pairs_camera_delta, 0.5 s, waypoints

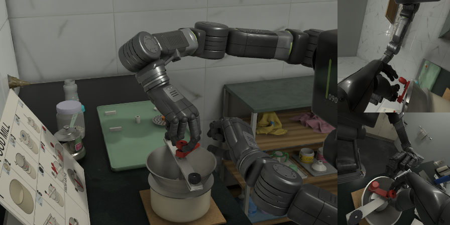R 29 68 855, 1 91 41, 78 25 -58, 18, tips 15 30 124, 24 63 125, 6 63 125, -10 43 56, -22 42 50. L 100 64 844, -60 13 79, -22 92 -32, 14, tips 15 -32 125, 23 -61 125, 6 -62 125, -10 -40 66, -21 -39 60. Base. Camera 589, -1 -91 -41

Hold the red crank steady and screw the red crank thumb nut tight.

R: position x=+0 y=-1 z=+0 rotation rx=+0.2 ry=+36.6 rz=+16.3 grip=-15 thumb thumb_x=+2 thumb_y=+13 thumb_z=-4 index index_x=-1 index_y=-7 index_z=-2 middle middle_x=+0 middle_y=-4 middle_z=-2 ring ring_x=+0 ring_y=+0 ring_z=+0 little little_x=+0 little_y=+0 little_z=+0 | L: position x=+0 y=+0 z=+0 grip=+1 thumb thumb_x=+0 thumb_y=+0 thumb_z=+0 index index_x=+0 index_y=-1 index_z=+0 middle middle_x=+0 middle_y=-1 middle_z=+0 ring ring_x=+0 ring_y=+1 ring_z=+0 little little_x=+0 little_y=+0 little_z=+0 | base forward=+0 left=+0 turn_left=+0.0
